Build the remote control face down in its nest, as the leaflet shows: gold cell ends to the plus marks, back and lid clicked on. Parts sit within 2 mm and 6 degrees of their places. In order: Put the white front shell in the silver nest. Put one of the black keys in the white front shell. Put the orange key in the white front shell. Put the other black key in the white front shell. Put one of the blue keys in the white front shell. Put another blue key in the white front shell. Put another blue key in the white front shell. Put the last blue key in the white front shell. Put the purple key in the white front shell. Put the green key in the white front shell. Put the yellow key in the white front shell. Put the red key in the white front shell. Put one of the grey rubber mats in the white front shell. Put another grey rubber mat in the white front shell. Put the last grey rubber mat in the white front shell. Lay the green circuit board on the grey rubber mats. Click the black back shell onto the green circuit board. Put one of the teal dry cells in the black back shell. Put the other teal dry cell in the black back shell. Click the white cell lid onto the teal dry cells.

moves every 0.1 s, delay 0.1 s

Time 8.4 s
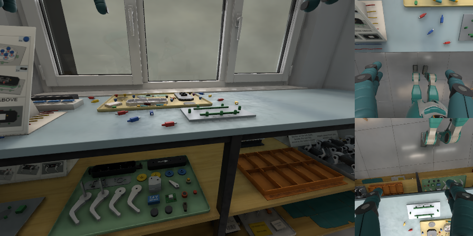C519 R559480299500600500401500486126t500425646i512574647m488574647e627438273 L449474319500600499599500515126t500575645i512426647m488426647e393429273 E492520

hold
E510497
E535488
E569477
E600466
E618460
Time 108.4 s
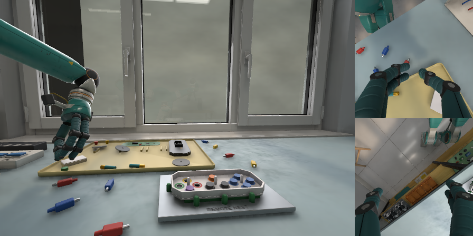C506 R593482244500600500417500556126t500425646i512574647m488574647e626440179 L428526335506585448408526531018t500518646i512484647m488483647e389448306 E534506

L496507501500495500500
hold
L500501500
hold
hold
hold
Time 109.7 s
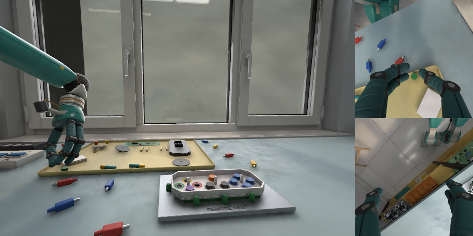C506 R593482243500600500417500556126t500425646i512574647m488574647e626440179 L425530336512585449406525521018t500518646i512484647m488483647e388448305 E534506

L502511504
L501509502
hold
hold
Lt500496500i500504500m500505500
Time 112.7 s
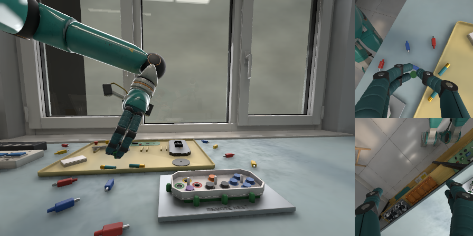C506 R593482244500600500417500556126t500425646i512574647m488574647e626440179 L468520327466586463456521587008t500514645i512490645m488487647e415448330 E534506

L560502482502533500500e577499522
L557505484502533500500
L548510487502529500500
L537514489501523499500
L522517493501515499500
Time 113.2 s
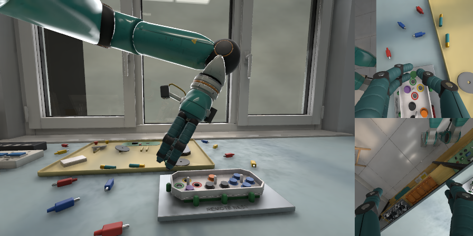C506 R593482244500600500417500556126t500425646i512574647m488574647e626440179 L499524320451587492515517597008t500514645i512490645m488487647e458450341 E534506

L510517496501507499500
L503511499500502499500
hold
hold
Lm500504498
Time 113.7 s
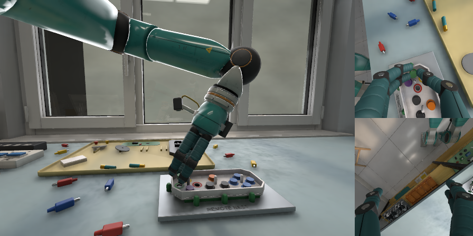C506 R593482244500600500417500556126t500425646i512574647m488574647e626440179 L501528319451587496522517596008t500514645i512490645m488487647e463452342 E534506

hold
L499502499
L497505497
hold
hold
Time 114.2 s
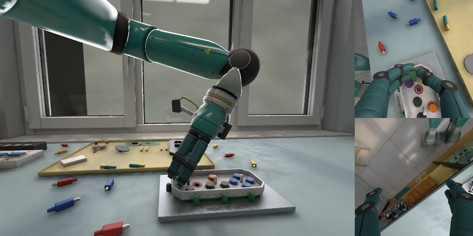C506 R593482244500600500417500556126t500425646i512574647m488574647e626440179 L501530318451587496522517596008t500514645i512490645m488487646e462453342 E534506

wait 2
L500500501
L500501501
L500503500
L500503500
L500503500m500503499
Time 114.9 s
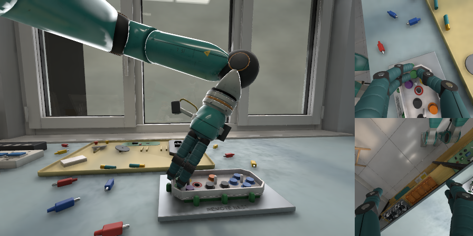C506 R593482244500600500417500556126t500425646i512574647m488574647e626440179 L501530318451587496522517596008t500514645i512490645m488487646e462453342 E534506

Lt500499500m500501500
Lt500501500i500499500m500499500
Lt500502500i500497500m500497500
Lt500502500
Lt500502500
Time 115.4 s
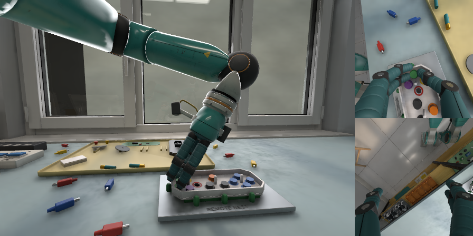C506 R593482244500600500417500556126t500425646i512574647m488574647e626440179 L501531318451587496522517596011t500515645i512489645m488486646e463454342 E534506

hold
Lt500502500
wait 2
L500495500t500502501
L500490500
L500488500t500501500i500498500
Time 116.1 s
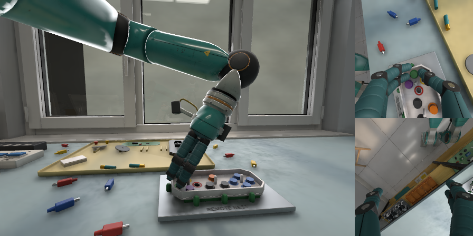C506 R593482244500600500417500556126t500425646i512574647m488574647e626440179 L501529318451587496522516596014t500517645i512487645m488484646e462453342 E534506

L500489500i500497501
L500493500t500500501i500497501m500499500
Lt500500501m500499501
Li500498501
hold
L499500501500501500500i500499500
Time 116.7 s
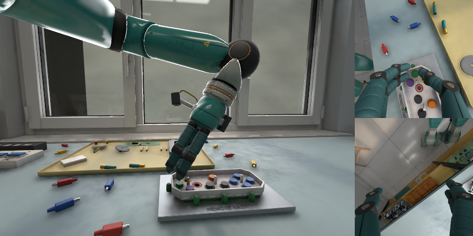C506 R593482244500600500417500556126t500425646i512574647m488574647e626440179 L501526318451587496522517596017t500518646i512484647m488483647e461451342 E534506

L494496507500504500500
L486492516500508501500e486490499
L477489526500514501500e474489499
L470489533499519500500e464491498
L465491538499521500500
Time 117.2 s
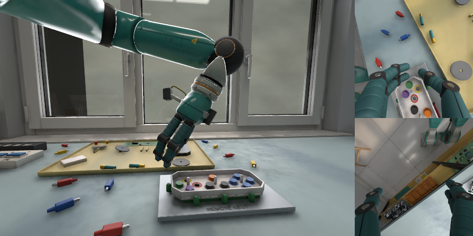C506 R593482244500600500417500556126t500425646i512574647m488574647e626440179 L493522327451587503537517591017t500518646i512483646m488483647e455448341 E534506

L462494542499522501500
L460498544499521502500
L461499544500519501500
L461499544500520501500
L460500543500522501500
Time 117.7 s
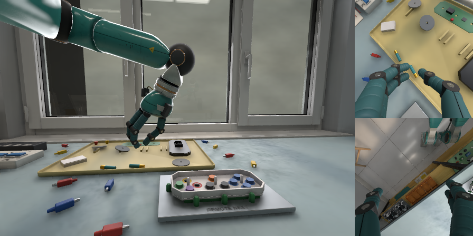C506 R593482244500600500417500556126t500425646i512574647m488574647e626440179 L472520349454587519567520571017t500518646i512483646m488483647e430447337 E534506

L460501543500523502500
L460501544500522502500
L460500544500522501500
L460500544500522501500
L461501544500521501500
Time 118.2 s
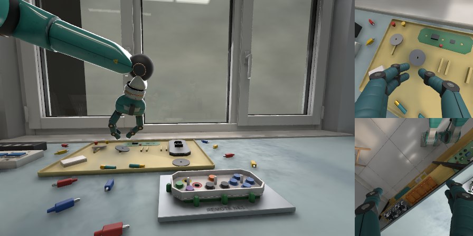C506 R593482244500600500417500556126t500425646i512574647m488574647e626440179 L450521373463586534589522539017t500518646i512483646m488483647e408448326 E534506

L461502544501520502500
L461504544501521502500
L461507543500522501500
L464510539500522501500
L469512534501519501500
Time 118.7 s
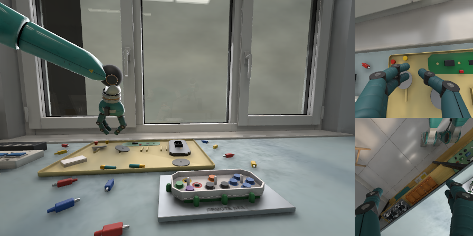C506 R593482244500600500417500556126t500425646i512574647m488574647e626440179 L427524398478586546597525499017t500518646i512483646m488483647e396448316 E534506

L479514524501513500500
L488514514500508500500
L495509507500504500500
L499504502
hold
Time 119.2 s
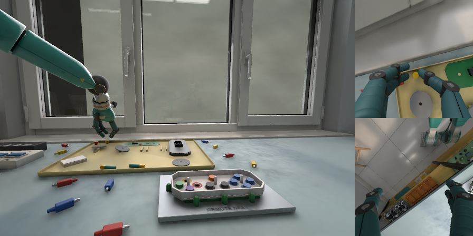C506 R593482244500600500417500556126t500425646i512574647m488574647e626440179 L420529405485586549595526485017t500518646i512483646m488483647e397449316 E534506

hold
L501507499
L501513498
L500514498
L500510498
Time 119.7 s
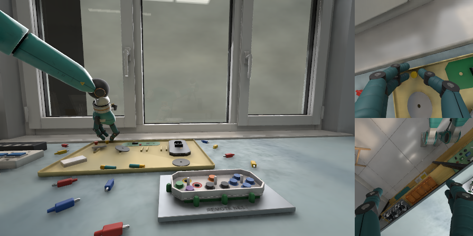C506 R593482244500600500417500556126t500425646i512574647m488574647e626440179 L420533405484586549595526485017t500518646i512483646m488483647e398450317 E534506

L500505499
hold
hold
Lt500496500i500504500m500505500
Lt500497499i500502500m500503499
Lt500495498i500503499m500504498
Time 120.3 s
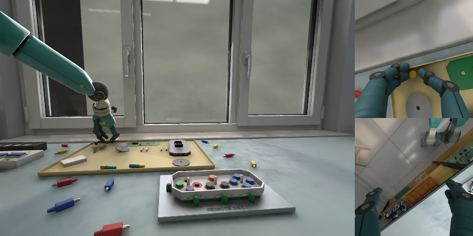C506 R593482244500600500417500556126t500425646i512574647m488574647e626440179 L421534405484586549596526485016t500517646i512484646m488484647e398450318 E534506

Lt500496499i500503500m500503499
Li500502499
hold
Lm500504499
Li500501500
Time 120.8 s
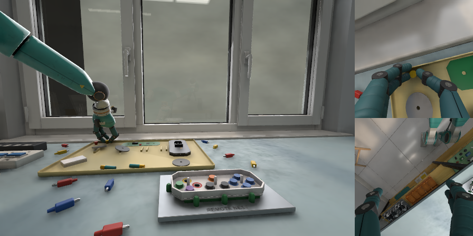C506 R593482244500600500417500556126t500425646i512574647m488574647e626440179 L420534405484586549595526485009t500513645i512488646m488486647e398450318 E534506

hold
L500499500t500497499
L500493500m500504499
L500487500
L500485500i500501500m500505499
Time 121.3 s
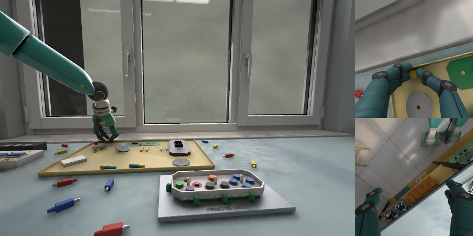C506 R593482244500600500417500556126t500425646i512574647m488574647e626440179 L420533404484586549595526485008t500513645i512489646m488486647e397449317 E534506

L500486500
L500491501
hold
L500500500
hold
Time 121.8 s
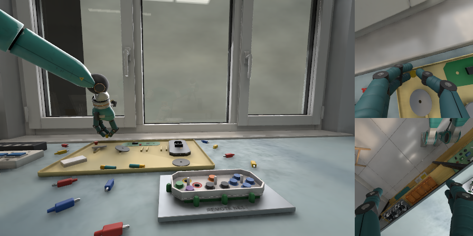C506 R593482244500600500417500556126t500425646i512574647m488574647e626440179 L420528405485586549596526485007t500513645i512489645m488487647e396449316 E534506

L501500499
L504498496495500499500
L508495493489500497500
L513493488482500495500
L518491484477499493500
L521492482473499492500
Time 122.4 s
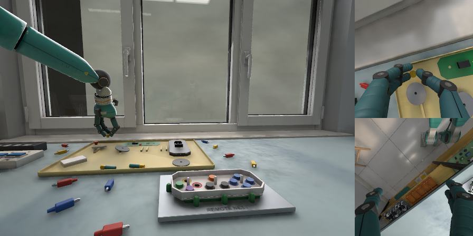C506 R593482244500600500417500556126t500425646i512574647m488574647e626440179 L424526401489593536597519482007t500513645i512489645m488487647e398449317 E534506

L524493480472500492500
L532493471481500495500
L540493462492500498500
L543495456
L543497456
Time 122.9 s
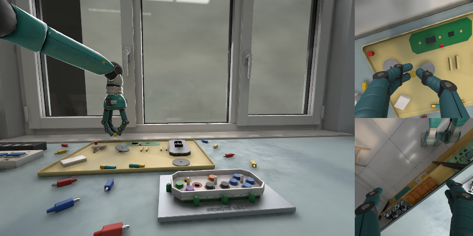C506 R593482243500600500417500556126t500425646i512574647m488574647e626440179 L440522386500600500598500478007t500513645i512489645m488487647e403449322 E534506

L544498457500499499500
L544498457
L544498457
L545499456e512497509
L544500456e517496512
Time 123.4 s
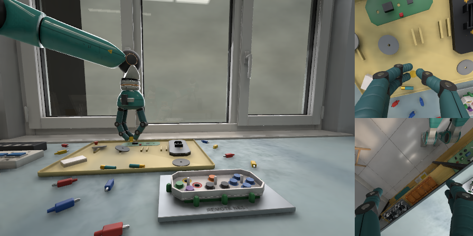C506 R593482243500600500417500556126t500425646i512574647m488574647e626440179 L466521361500600501598501479007t500513645i512489645m488487647e405448323 E534506

L544499457499499499500
L544500456
L543501457500500500500
L538504461506500502500
L533505466514499504500
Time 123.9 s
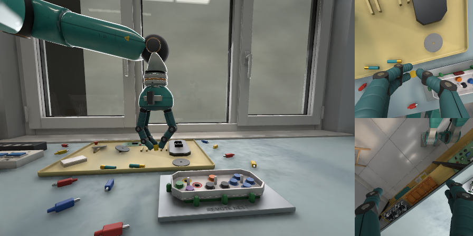C506 R593482244500600500417500556126t500425646i512574647m488574647e626440179 L488521340499600502598501480007t500513645i512489645m488487647e416447331 E534506

L527507470522499506500e562498520
L523508473526500508500
L521509477525500507500
L519511480522499506500
L512514487514499504500
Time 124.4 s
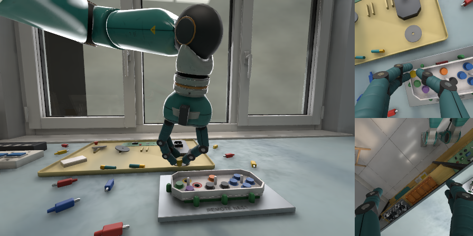C506 R593482244500600500417500556126t500425646i512574647m488574647e626440179 L503524326487591539597520484007t500513645i512490645m488487647e450448341 E534506

L505515494506500501500
L501510498502500500500
hold
L500500500
hold
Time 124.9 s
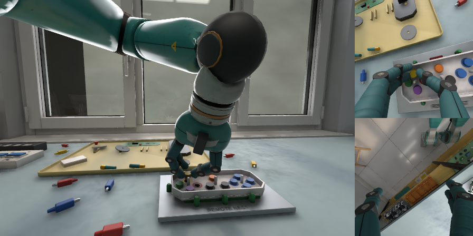C506 R593482244500600500417500556126t500425646i512574647m488574647e626440179 L506530323484584552596526488007t500513645i512490645m488487647e466453341 E534506

hold
L500501501
L500502502
L500503501
L500503500
L500503500
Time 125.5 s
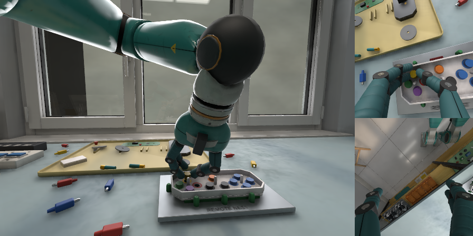C506 R593482244500600500417500556126t500425646i512574647m488574647e626440179 L506530323484584552596526488007t500513645i512490645m488487647e466454341 E534506

L500502500t500499499m500504498
Lt500499500m500501499
L500501500t500501500i500499500m500499500
Lt500503500i500497500m500498500
Lt500504500i500496500m500497500
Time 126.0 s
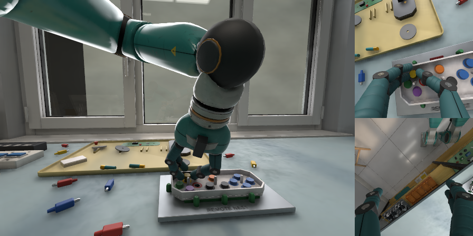C506 R593482244500600500417500556126t500425646i512574647m488574647e626440179 L506531323484584552596526488008t500512645i512489645m488486647e466454342 E534506

Li500497500
Lt500504501
Lt500504501
Lt500505502
Lt500505502
Lt500506502
hold
Lt500506502
L500500501t500506502
L500492501499500500500t500507502
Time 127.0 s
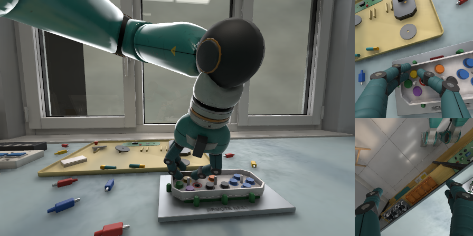C506 R593482244500600500417500556126t500425646i512574647m488574647e626440179 L506531323484584552596526488014t500515644i512486646m488483647e466454342 E534506

L498483503497500500500t500506502e487485499
L490481510490502498500t500501500i500499500e456481500
L482485516482503495500t500497500i500498501e425484498
L476489520475504493500t500497499e411490489
L475490523473505493500
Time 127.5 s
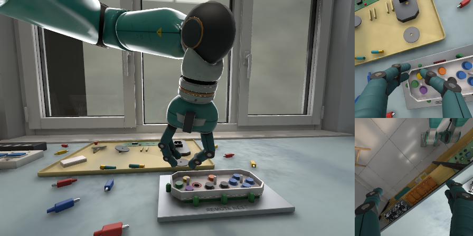C506 R593482244500600500417500556126t500425646i512574647m488574647e626440179 L502524327488591539596520482019t500520646i512485646m488483647e448448341 E534506

L474492525475506494500
L471494527479506495500i500499500
L463496531488507497500
L456498536496508499500
L453499538500508501500
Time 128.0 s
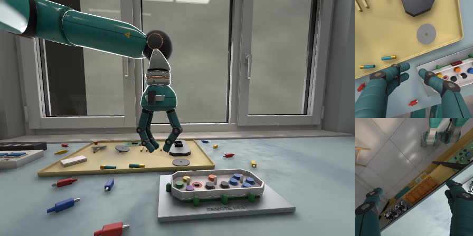C506 R593482244500600500417500556126t500425646i512574647m488574647e626440179 L486521339500600500595500469018t500518645i512484646m488483647e413447329 E534506

L453500538500508501500
L453501537500509501500
L453502537501509501500
L453502538501509501500
L453501538501509501500
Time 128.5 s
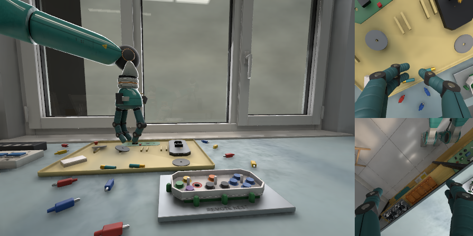C506 R593482244500600500417500556126t500425646i512574647m488574647e626440179 L460521358500600499589499454018t500518645i512483646m488483647e400447319 E534506

L453501538501508500500
L453501537501508500500
L453502537500508501500
L453504537500508502500
L454507537499509506500
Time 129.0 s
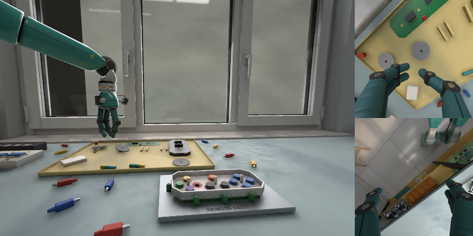C506 R593482243500600500417500556126t500425646i512574647m488574647e626440179 L435521378501600499581499442018t500518645i512483646m488483647e397448316 E534506

L456508536499509510500e521506521
L461511533498508515500e526508524
L468511529498507517500e529510525
L477515520498506515500
L487514512499504510500
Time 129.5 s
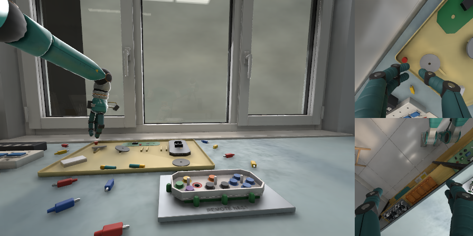C506 R593482244500600500417500556126t500425646i512574647m488574647e626440179 L412526396482598495571510430018t500518645i512483646m488483647e408452327 E534506

L494509505
hold
L500501500
hold
L501500500500499500500
